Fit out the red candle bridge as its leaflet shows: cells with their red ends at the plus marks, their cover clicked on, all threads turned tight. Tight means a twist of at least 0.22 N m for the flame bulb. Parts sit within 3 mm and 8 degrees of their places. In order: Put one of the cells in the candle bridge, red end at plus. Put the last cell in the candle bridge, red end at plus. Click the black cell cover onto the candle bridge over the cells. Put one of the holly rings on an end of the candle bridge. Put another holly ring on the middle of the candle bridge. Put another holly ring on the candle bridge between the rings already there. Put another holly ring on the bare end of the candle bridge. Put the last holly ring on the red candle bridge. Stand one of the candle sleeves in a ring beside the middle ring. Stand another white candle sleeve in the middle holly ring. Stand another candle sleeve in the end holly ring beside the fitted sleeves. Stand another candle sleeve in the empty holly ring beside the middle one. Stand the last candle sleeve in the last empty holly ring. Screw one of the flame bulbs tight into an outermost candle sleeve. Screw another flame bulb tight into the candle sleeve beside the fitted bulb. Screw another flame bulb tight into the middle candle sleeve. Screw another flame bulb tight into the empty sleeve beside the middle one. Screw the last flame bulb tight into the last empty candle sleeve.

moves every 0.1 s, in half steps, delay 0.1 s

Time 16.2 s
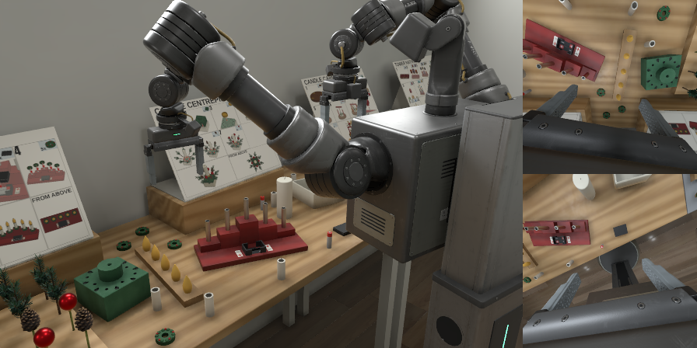C521 R555578540500600500586500552110e615498566 L449598508500600500414500448110e469513450

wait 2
L497498495502498500500
L491496491504496501500
L486494484506494501500
L481494475508492501500
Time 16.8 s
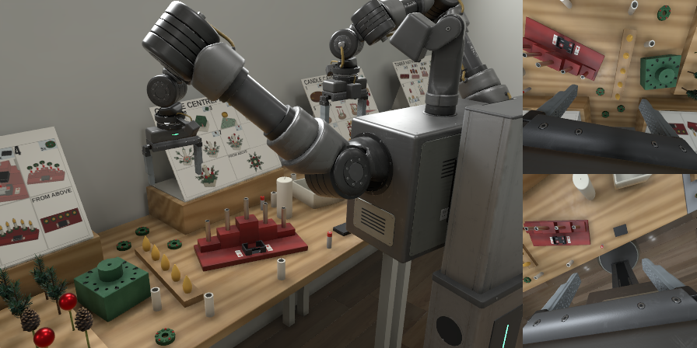C521 R555578540500600500586500552110e615498566 L447598507500600502416501446110e468514446

L476494468510490501500e503510452
L473494464512488500500e504514442
L469496459514486500500e503520436
L470500457516486500500e498532427
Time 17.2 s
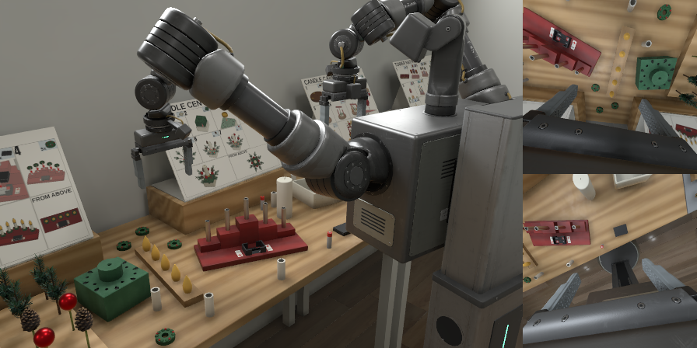C521 R555578540500600500586500552110e615498566 L443597501499600509419505441110e468516439

L470506455518484499500e497540423
L474514458519484497500e497548425
L475522462521486497500e497558425
L478528469521488495500
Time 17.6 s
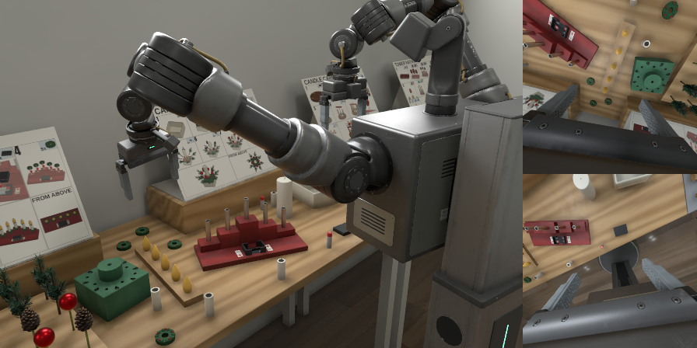C521 R554578540500600500586500552110e615498566 L437599492499598522426515434110e468523423

L483534477521490493500
L490542488523492491500
L496546501523494491500
L500548516521498491500e480592469
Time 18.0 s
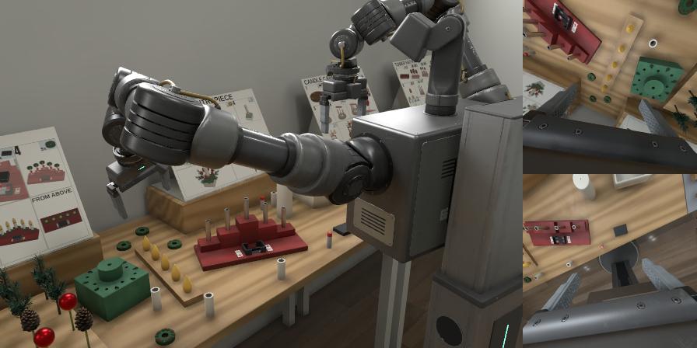C521 R555578540500600500586500552110e615498566 L434606488503593538432529433110e466539410

L505548533519502493500e474596486
L511548548519506493500e472594498
L516542561519508493500e470590512
L518534569519510495500e470580524
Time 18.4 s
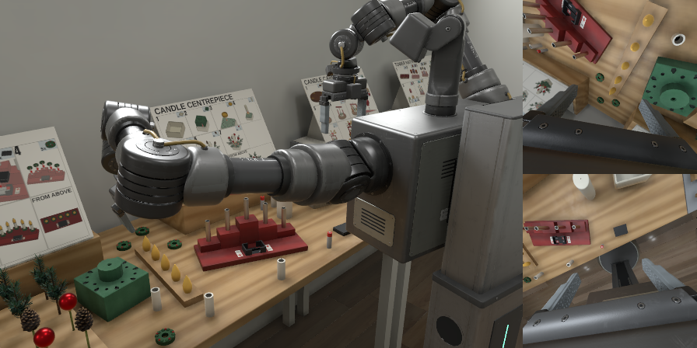C521 R554578540500600500586500552110e615498566 L435617497510585552433544441110e460562407

L523526580517514496500e466570538
L528520585514516498500e465560546
L530510587514516500500e468552554
Re498500500 L530502585512516502500e472540557
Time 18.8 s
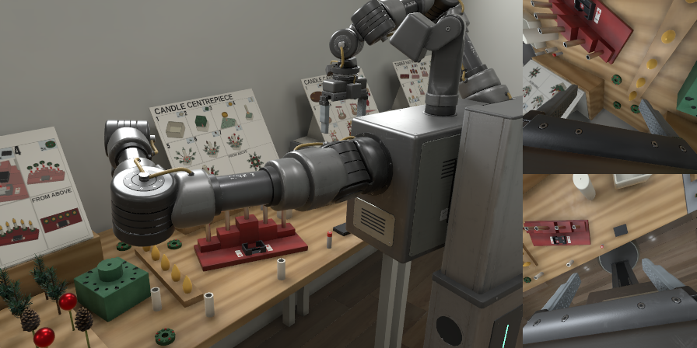C521 R554578540500600500586500552110e615498566 L440621511516579558429550451110e455572413

L531496583509518505500e473528561
L533488581509518507500e475516561
L534488575507518507500e475510561
L529486565507516507500e481502552
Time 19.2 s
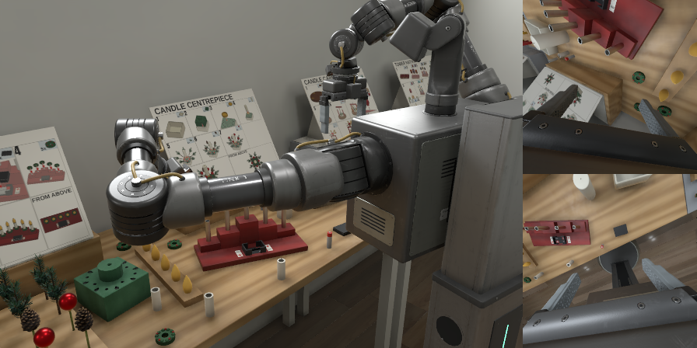C521 R554578540500600500586500552110e615498566 L447620529522576561421551465110e448579428

L524482556505514509500e485496548
L522482547505512509500e488492541
L520484541503510508500e490494539
L516486533501508506500e494492531
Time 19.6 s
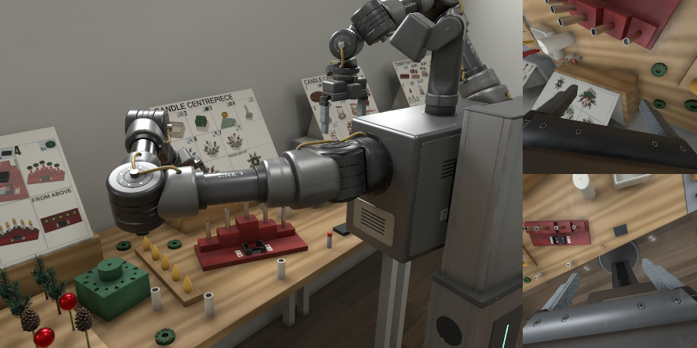C521 R555578540500600500586500552110e615498566 L451617538523575562416547473110e446578436

Re500498500 L511490524501506504500
L506492513e498498514
L505496507502502502500e497500506
L502504500e498506502
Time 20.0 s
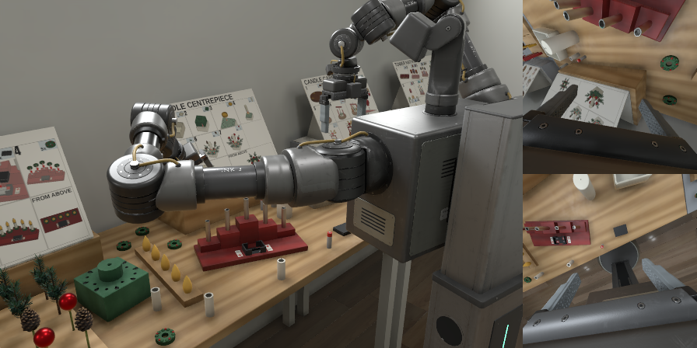C521 R555578540500600500586500552110e615498566 L453615543523575561414545477110e445577441

hold
hold
hold
B498500502
